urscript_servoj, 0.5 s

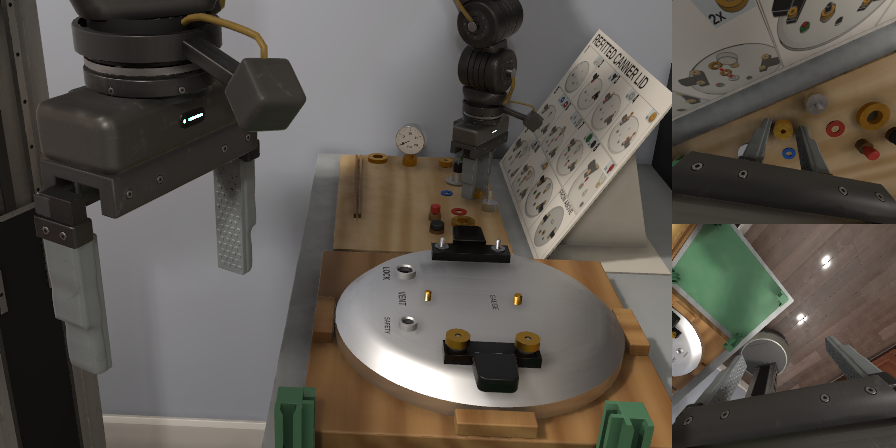R joints 100 44 -113 105 -72 3 150, 502 -329 335, 0 0 -100, 0 -100 0, 110. L joints 51 61 -114 65 -30 5 -88, 343 611 28, 0 0 -100, -15 -99 0, 36. Torso joints 946. Base. Camera 777 -625 567, -45 78 -43, 86 50 2
servoj([1.7452, 0.7677, -1.9790, 1.8381, -1.2624, 0.0471, 2.6228]) # right
rq_move(0) # right
servoj([0.8906, 1.0729, -1.9826, 1.1263, -0.5178, 0.0832, -1.5419]) # left
rq_move(171) # left
set_torso([0.946])
set_base([0.000, 0.000, 0.0000])

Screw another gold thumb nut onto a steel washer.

servoj([1.7456, 0.7688, -1.9789, 1.8402, -1.2624, 0.0463, 2.6237]) # right
servoj([0.9101, 1.1151, -1.9616, 1.1889, -0.5416, 0.0522, -1.4898]) # left
rq_move(220) # left
set_base([0.000, 0.000, -0.0002])
